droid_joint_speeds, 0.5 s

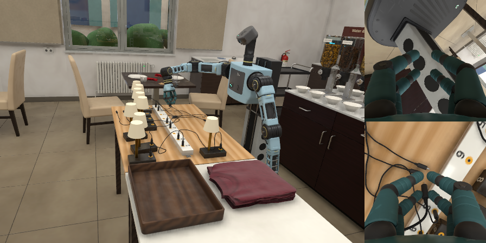R joints 85 51 -89 87 106 -84 1, 499 -212 915, -14 29 -95, 84 54 5, 4, tips 19 -10 131, 19 10 131, -19 12 132, -19 -12 132. L joints -6 33 -97 33 7 50 -146, -26 223 473, -10 -77 -63, 66 -53 53, 17, tips 19 17 131, 19 -17 131, -19 -16 131, -19 17 131. Torso joints 667. Base. Camera 966 1540 1465, -29 -89 -36, -96 28 7

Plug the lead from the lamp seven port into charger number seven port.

[0.17, -0.29, -0.25, 0.07, -0.62, 0.11, 0.54, 0.97, 0.000, 0.000, 0.000, 0.000, 0.000, 0.000, 0.000, -0.005, -0.002, 0.000, 0.004, -0.002, 0.00, 0.00, 0.00, 0.01, 0.00, 0.00, 0.00, 0.84, 0.000, 0.000, 0.000, 0.000, 0.000, 0.000, 0.000, 0.000, 0.000, 0.000, 0.000, 0.000, 0.000, 0.000, 0.000, 0.000]
